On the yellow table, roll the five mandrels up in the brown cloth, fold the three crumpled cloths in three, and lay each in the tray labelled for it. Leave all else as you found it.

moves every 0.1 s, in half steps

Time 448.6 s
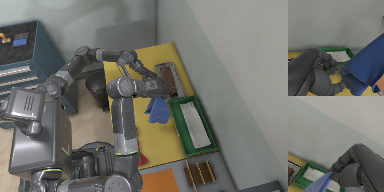C559 R507666353519594527595475521000t515540625i522550626m503548625r488547622l472549609e475661263 L498713381505553416400500494027t515474625i521432625m504432625r487432622l473432609e398708444

Lt500501500l500497500
hold
hold
hold
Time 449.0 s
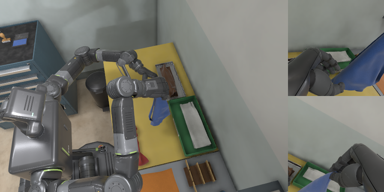C559 R507666353519594527595475521000t515540625i522550626m503548625r488547622l472549609e475661263 L498713381505553416400500494027t515474624i521432625m504432625r487431621l473430609e398708444

hold
hold
hold
hold
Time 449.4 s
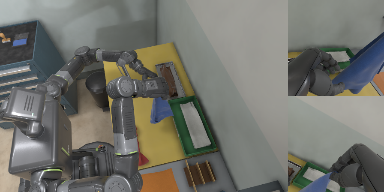C559 R507666353519594527595475521000t515540625i522550626m503548625r488547622l472549609e475661263 L498713381505553416400500494027t515474624i521432625m504432625r487431621l473430609e398708444

hold
hold
hold
hold
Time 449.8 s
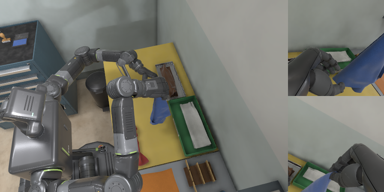C559 R507666353519594527595475521000t515540625i522550626m503548625r488547622l472549609e475661263 L498713381505553416400500494027t515474624i521432625m504432625r487431621l473430609e398708444

hold
hold
hold
hold
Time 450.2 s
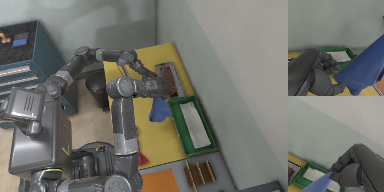C559 R507666353519594527595475521000t515540625i522550626m503548625r488547622l472549609e475661263 L498713381505553416400500494027t515474624i521432625m504432625r487431621l473430609e398708444

hold
hold
hold
hold
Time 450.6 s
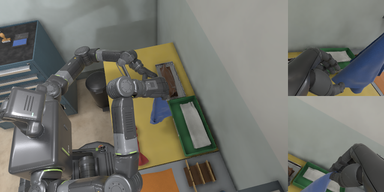C559 R507666353519594527595475521000t515540625i522550626m503548625r488547622l472549609e475661263 L498713381505553416400500494027t515474624i521432625m504432625r487431621l473430609e398708444

hold
hold
hold
hold
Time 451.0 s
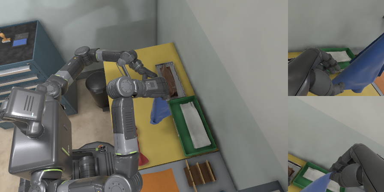C559 R507666353519594527595475521000t515540625i522550626m503548625r488547622l472549609e475661263 L498713381505553416400500494027t515474624i521432625m504432625r487431621l473430609e398708444

hold
hold
hold
hold
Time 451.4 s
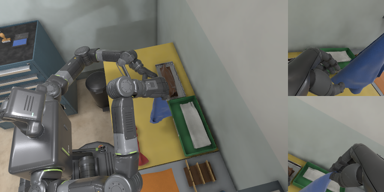C559 R507666353519594527595475521000t515540625i522550626m503548625r488547622l472549609e475661263 L498713381505553416400500494027t515474624i521432625m504432625r487431621l473430609e398708444

hold
hold
hold
hold
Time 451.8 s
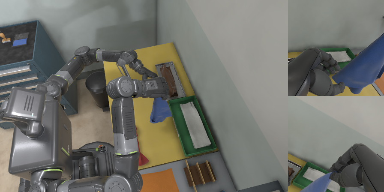C559 R507666353519594527595475521000t515540625i522550626m503548625r488547622l472549609e475661263 L498713381505553416400500494027t515474624i521432625m504432625r487431621l473430609e398708444

hold
hold
hold
hold
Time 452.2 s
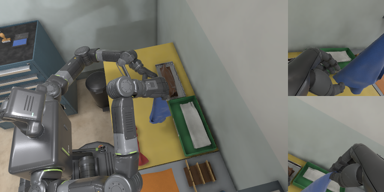C559 R507666353519594527595475521000t515540625i522550626m503548625r488547622l472549609e475661263 L498713381505553416400500494027t515474624i521432625m504432625r487431621l473430609e398708444

hold
hold
hold
hold
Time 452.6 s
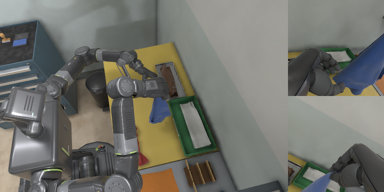C559 R507666353519594527595475521000t515540625i522550626m503548625r488547622l472549609e475661263 L498713381505553416400500494027t515474624i521432625m504432625r487431621l473430609e398708444

hold
hold
hold
hold
